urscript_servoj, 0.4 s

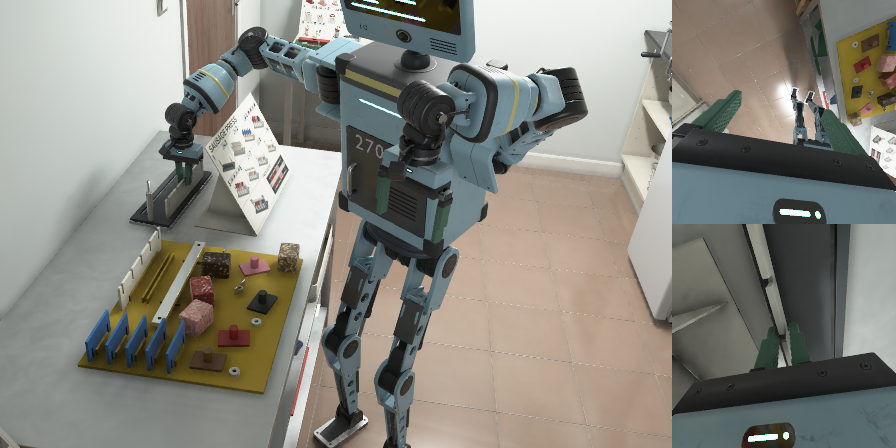R joints 84 98 -109 94 -91 58 -34, 238 -633 76, -1 0 -100, 51 -86 0, 16. L joints -26 144 38 74 133 -93 19, 479 354 505, 0 0 -100, 0 -100 0, 110. Torso joints 516. Base. Camera 1334 916 1130, -64 -55 -54, -68 73 7
servoj([1.4591, 1.7080, -1.9027, 1.6478, -1.5870, 1.0047, -0.5913]) # right
rq_move(219) # right
servoj([-0.4562, 2.5182, 0.6630, 1.2903, 2.3284, -1.6204, 0.3256]) # left
rq_move(0) # left
set_torso([0.516])
set_base([0.000, 0.000, 0.0000])

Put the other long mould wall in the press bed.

servoj([1.4761, 1.7474, -1.8376, 1.6901, -1.5979, 1.0888, -0.5863]) # right
set_base([0.000, 0.000, 0.0005])
